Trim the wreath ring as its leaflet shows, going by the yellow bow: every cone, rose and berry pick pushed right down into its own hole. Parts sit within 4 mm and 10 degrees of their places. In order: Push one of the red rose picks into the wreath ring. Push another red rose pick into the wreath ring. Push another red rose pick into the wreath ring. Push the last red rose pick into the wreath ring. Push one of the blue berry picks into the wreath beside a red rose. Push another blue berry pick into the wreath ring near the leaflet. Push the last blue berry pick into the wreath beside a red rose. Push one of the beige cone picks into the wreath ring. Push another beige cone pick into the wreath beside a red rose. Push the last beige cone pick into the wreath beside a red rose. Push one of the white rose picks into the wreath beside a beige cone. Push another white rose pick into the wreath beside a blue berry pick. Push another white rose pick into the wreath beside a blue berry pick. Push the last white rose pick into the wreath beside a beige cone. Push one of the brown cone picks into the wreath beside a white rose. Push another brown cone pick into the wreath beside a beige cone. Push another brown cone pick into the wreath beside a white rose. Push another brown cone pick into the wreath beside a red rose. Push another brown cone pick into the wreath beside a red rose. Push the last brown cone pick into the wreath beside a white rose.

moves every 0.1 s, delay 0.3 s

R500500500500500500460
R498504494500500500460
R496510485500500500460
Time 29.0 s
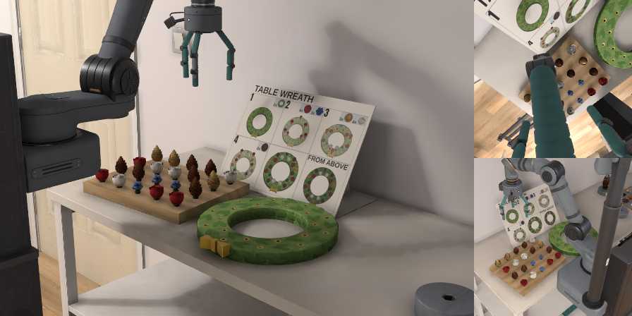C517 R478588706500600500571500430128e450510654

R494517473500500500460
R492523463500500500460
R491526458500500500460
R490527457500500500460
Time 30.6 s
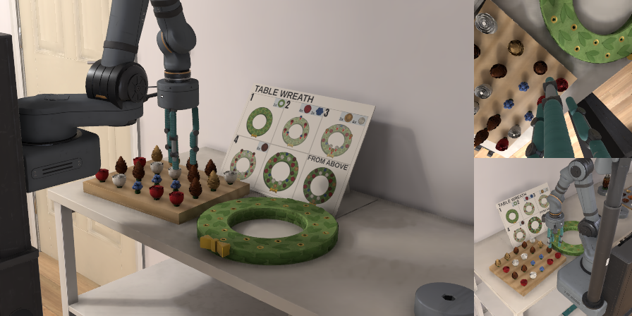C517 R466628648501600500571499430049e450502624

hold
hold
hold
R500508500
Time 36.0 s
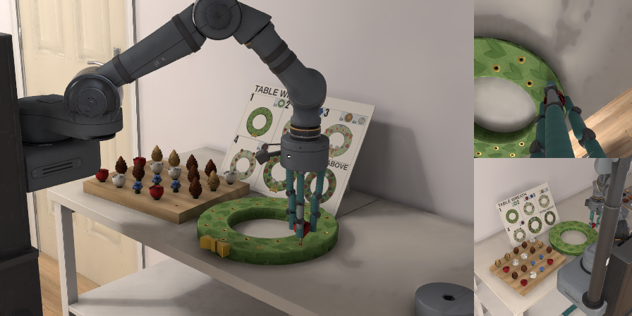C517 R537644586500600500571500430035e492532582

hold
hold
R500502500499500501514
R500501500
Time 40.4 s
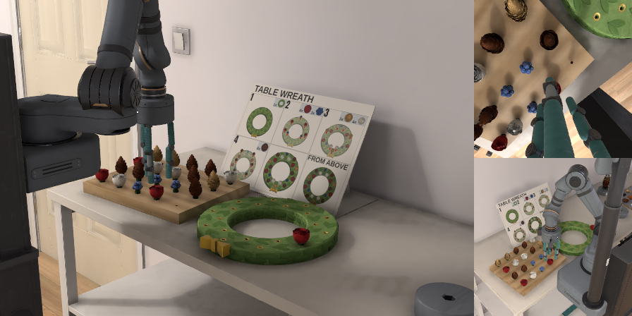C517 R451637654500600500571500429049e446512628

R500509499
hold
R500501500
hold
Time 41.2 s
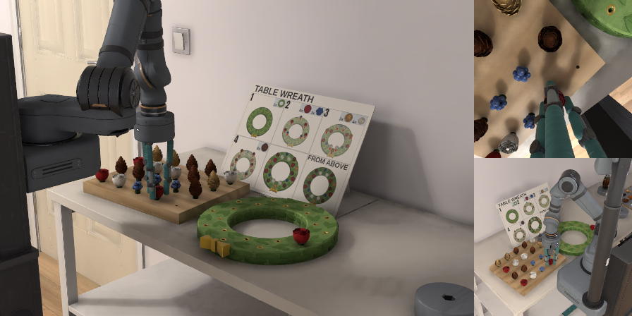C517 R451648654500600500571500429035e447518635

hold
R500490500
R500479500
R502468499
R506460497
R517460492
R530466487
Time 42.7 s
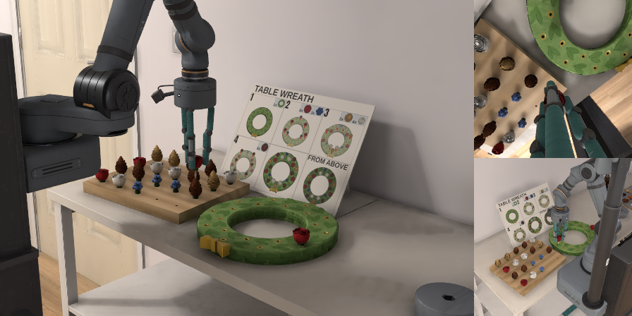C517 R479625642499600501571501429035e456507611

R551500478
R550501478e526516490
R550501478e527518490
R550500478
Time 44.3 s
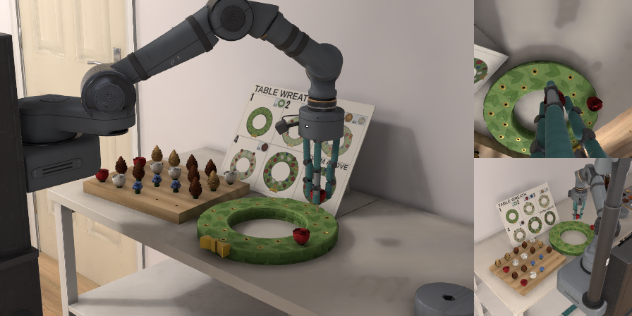C517 R548635614500600501571501429035e497534601

R498516500
R499519500
R500518500
R500516500
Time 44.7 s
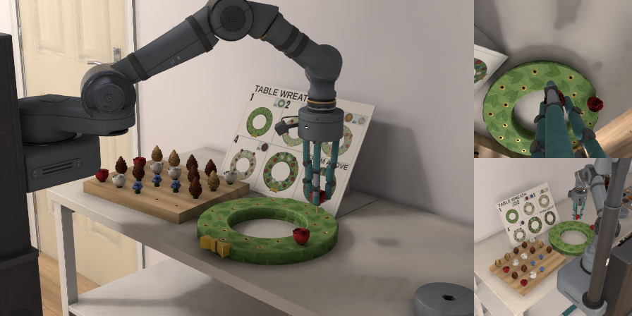C517 R548636614500600501571500429035e497535601

R500513500
R500512500
R500511500
R500507500
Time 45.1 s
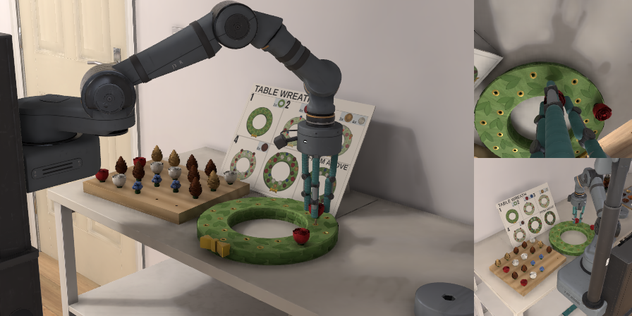C517 R548644614500600500571501429035e499539601

R499503500500500500504
hold
hold
hold
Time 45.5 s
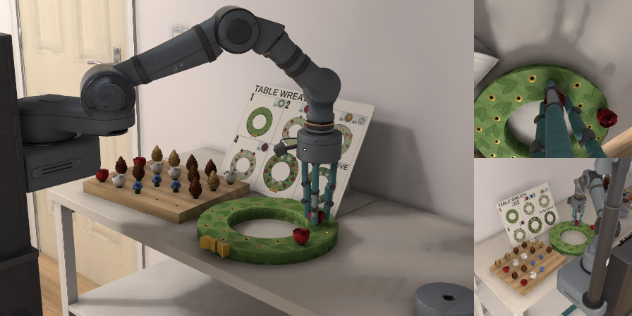C517 R548648614500600501571500429035e500541602

hold
R500502500499500500514
R500501500
hold
hold
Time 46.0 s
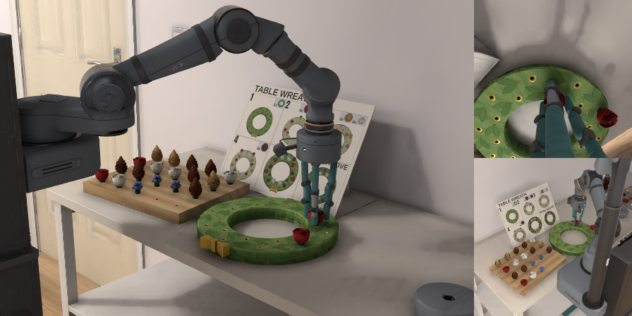C517 R548648614500600500571500429035e500541601

hold
hold
R500500500
hold
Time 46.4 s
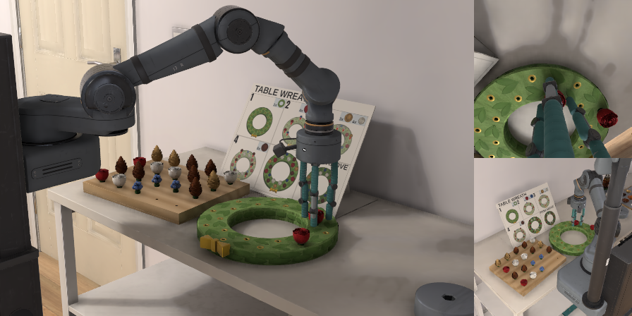C517 R548648614500600500571500429049e500541602

hold
R500487500
R499474501
R493463506
R484460513
R473470525e477475509
R464485533500500501500
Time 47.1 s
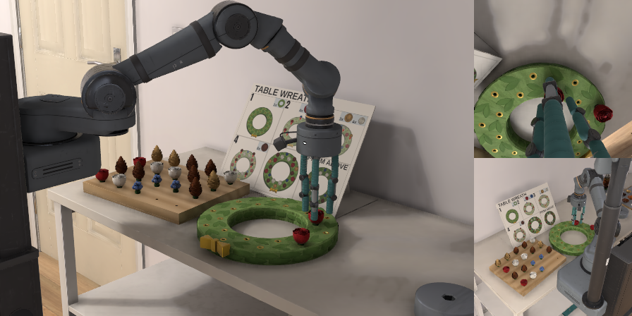C517 R548643614501600500571499429049e499537602

R459496536
R458499538
R458500538
R459500537
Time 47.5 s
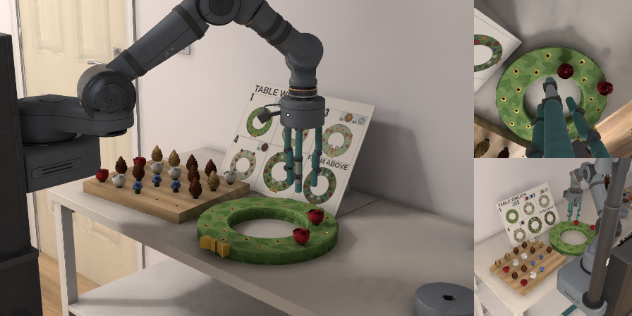C517 R539630622501600500571499429049e489526605

R459500537
R459500537
R459500537
R459500537e480498519
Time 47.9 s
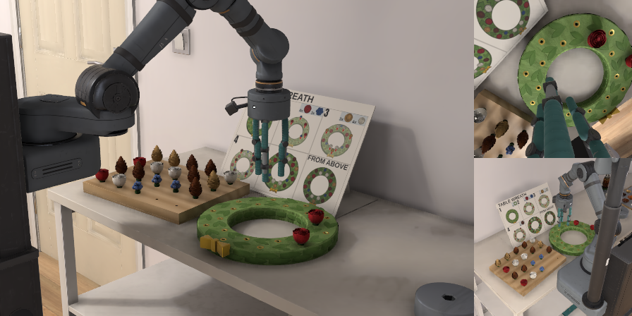C517 R518630639501600500571499429049e479520614

R459500536e480499519
R459500536
R459500537
R459500538
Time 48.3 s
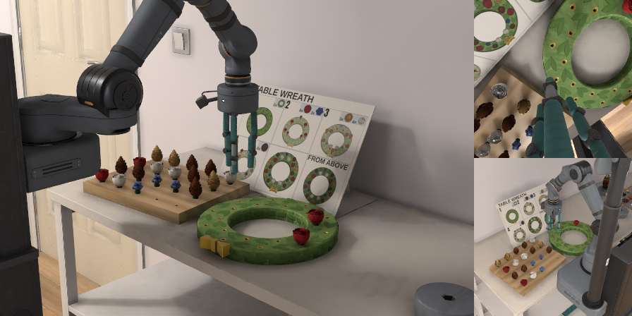C517 R502630653501600500571499429049e470517623

R459500537
R459500537
R459500537
R459500537
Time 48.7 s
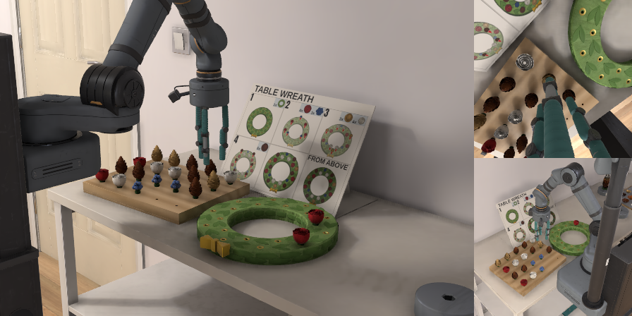C517 R484630669501600499571499429049e461516633

R459500536
R459500537
R459500537
R459501537
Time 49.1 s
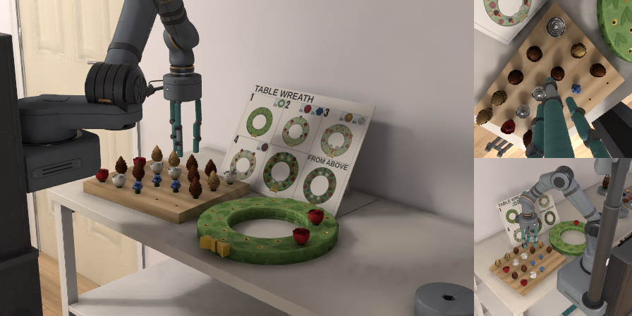C517 R464630687500600499571499429049e452517645

R460503536
R462506534e480515523
R472510525e485515519
R483513515
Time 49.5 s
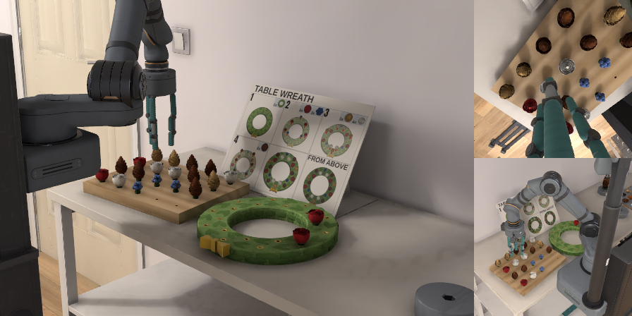C517 R446630703500600499571499429049e442520657

R493510508
hold
hold
hold
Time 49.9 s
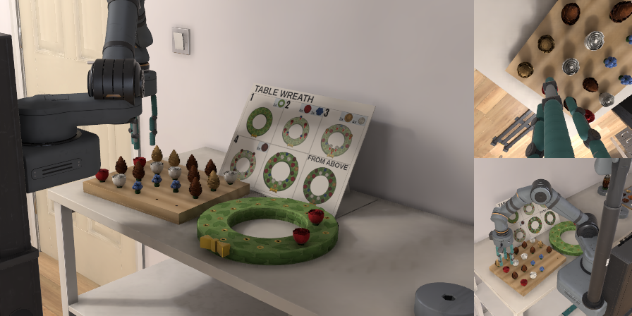C517 R433633713500600499571499429049e435526667

R498508499
R498517498
R499522498501500500500
R500523500
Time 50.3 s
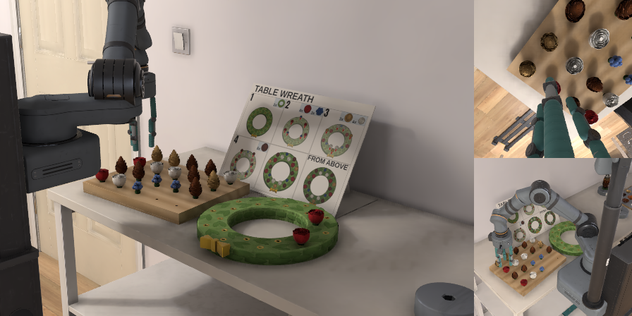C517 R432635714500600500571500429049e434526667

R500521500
R499516500500500500481
R500509500
R500504501
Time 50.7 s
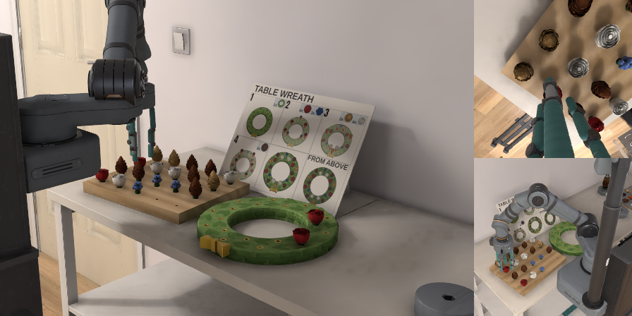C517 R432643714500600500571500429049e434531670

hold
R500500500
hold
hold
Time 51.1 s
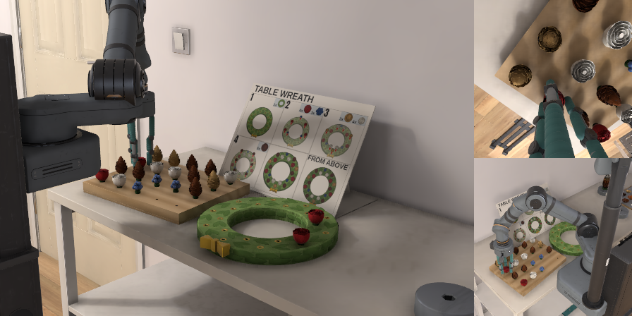C517 R432648714500600500571500429036e434534671

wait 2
R500490500
R500478500
R502466498
R505459495
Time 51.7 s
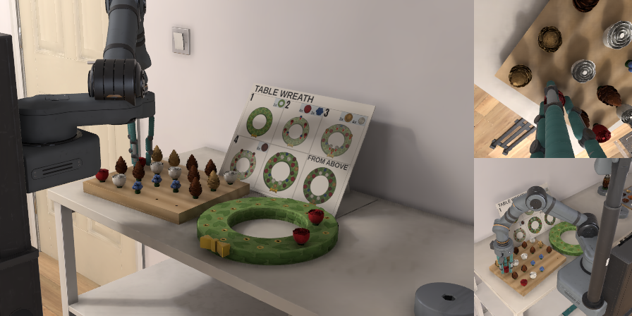C517 R432648714500600500571500429035e434534671

R516459486
R527466477
R536479469
R541492465
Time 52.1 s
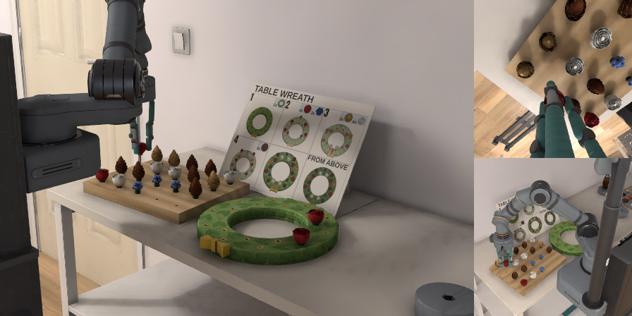C517 R433635713500600501571501430035e435525665

R543499464
R543501464
R543500464
R543500465
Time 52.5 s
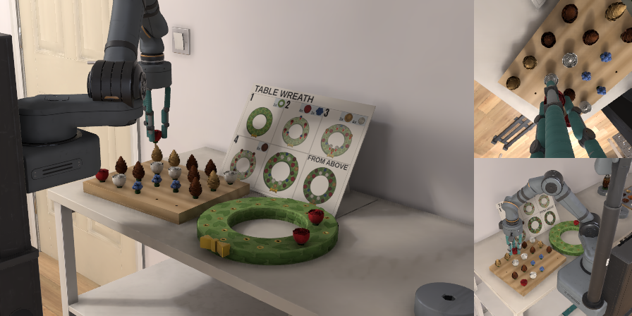C517 R447625701500600501571501430035e443517653

R543500464
R542500464
R542500464e520502475
R542500465
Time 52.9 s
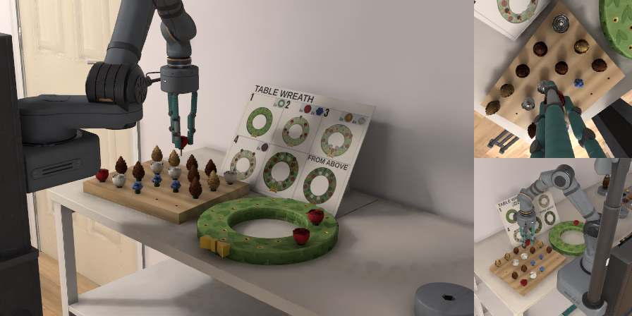C517 R466625686500600501571501430035e452514641

R543500464
R543500464
R542501465
R542503464
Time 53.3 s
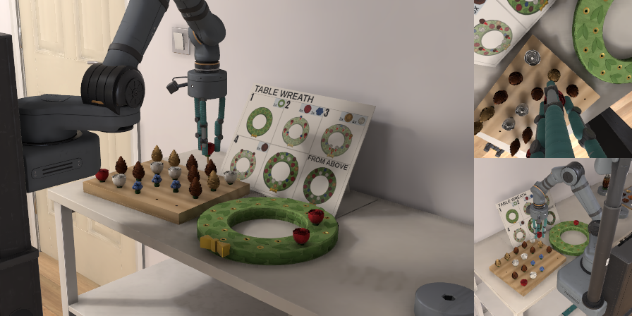C517 R485625671500600500571501430035e461515631

R541509466
R537516470
R525522480
R512523491
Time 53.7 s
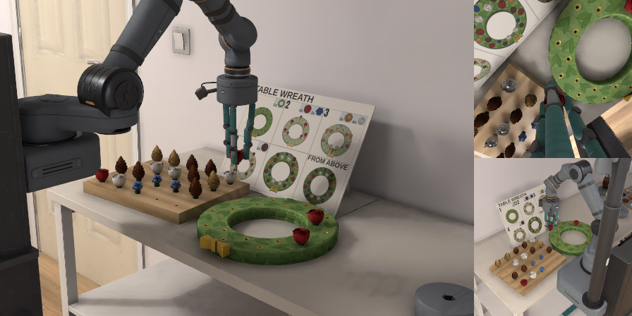C517 R504625655499600501571501429035e471516621

R503514497
hold
hold
R500500500
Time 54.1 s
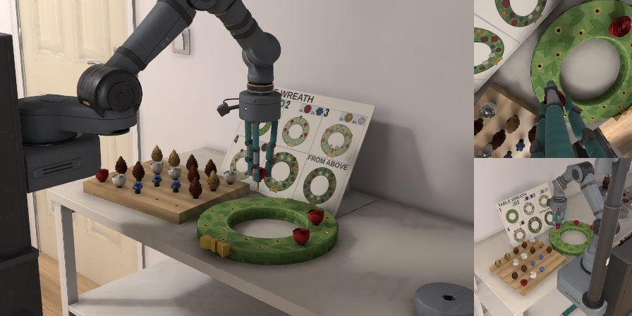C517 R515634646499600500571501430035e480522619

R500502500
R499512500
R499521500
R500522500
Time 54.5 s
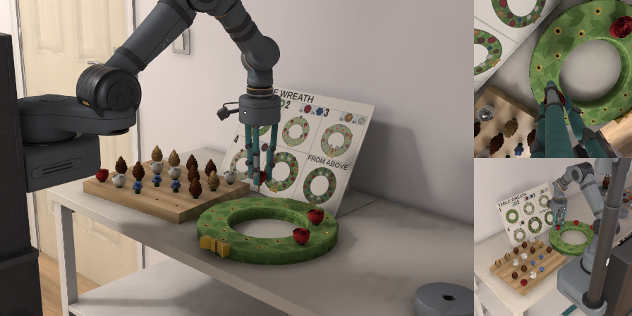C517 R515635646500600500571500429035e480522619

R500519500500500500500
R499517500
R500515500e503512500
R500509500e501508499
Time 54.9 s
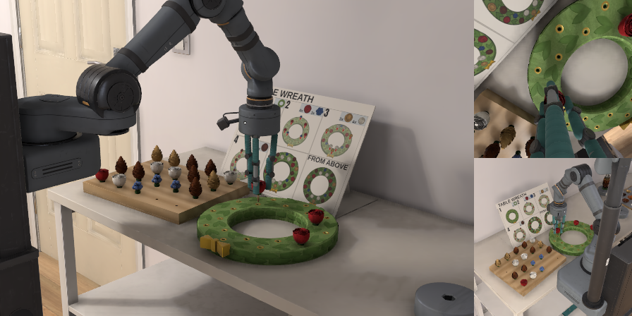C517 R515642646500600500571500429035e482526621

hold
hold
R500501500500500500514
hold
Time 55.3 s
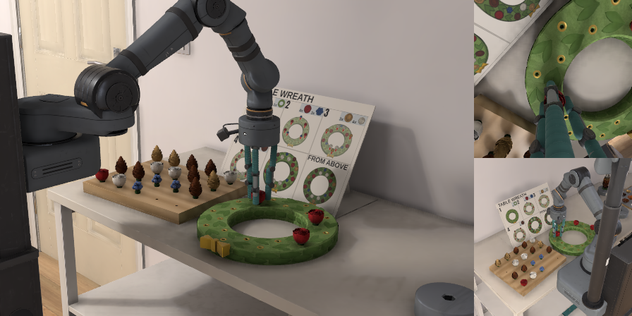C517 R515648646500600500571500429035e484530622

R500500500
hold
R500499500
hold
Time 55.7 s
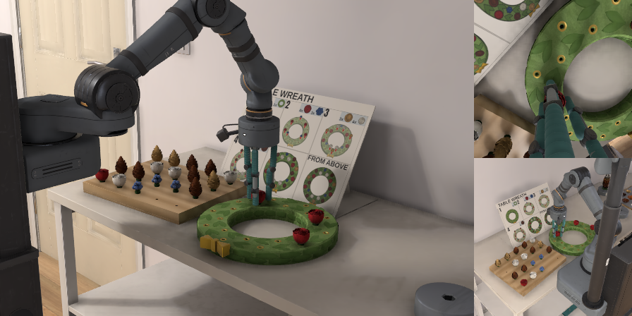C517 R515648646500600500571500429042e484530621

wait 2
R500488500
R499475501
R492464503
R483461506
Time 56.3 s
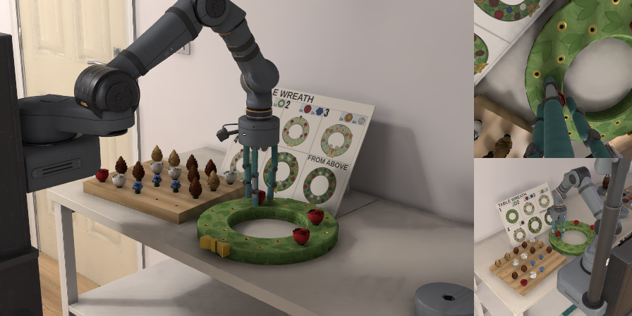C517 R515648646500600500571500429049e484530621

R469470513
R456485518499500501500
R451495520
R450499521
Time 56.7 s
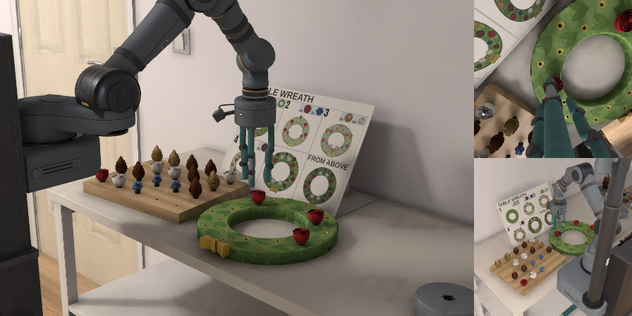C517 R512634647501600501571500429049e477521618

R450500520
R450500520
R449500521
R449500521
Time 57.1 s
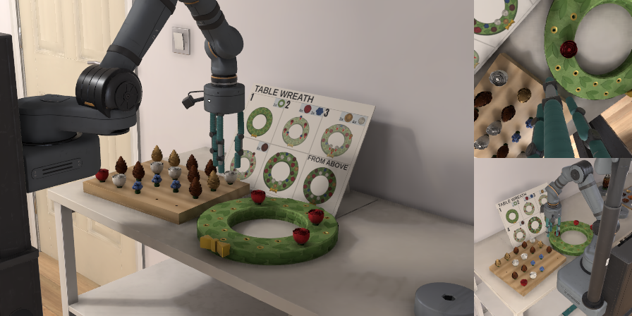C517 R491630655501600500571500429049e465514622

R450500520e476498511
R451500520
R450500520
R450500521
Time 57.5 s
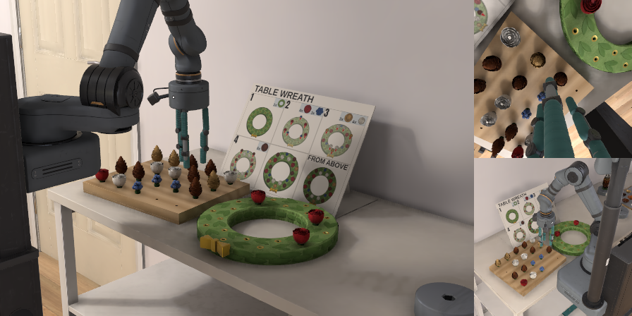C517 R472630662501600500571499429049e454511628

R450500521
R451500520
R450500520
R450500521
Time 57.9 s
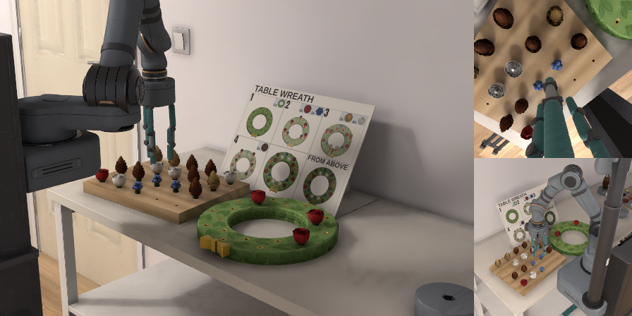C517 R447630672501600500571499429049e443511634

R451503520
R455506518
R466510514
R479513509
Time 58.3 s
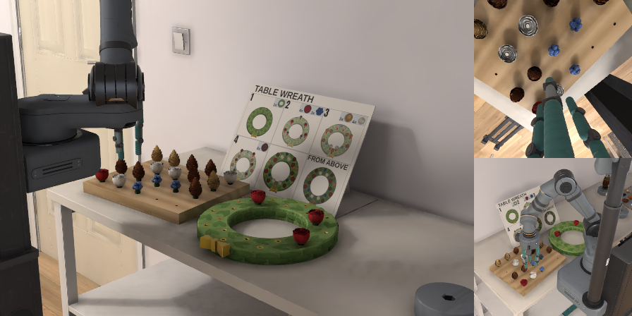C517 R425630681501600500571499429049e432512642

R491509504
hold
R500500500
hold
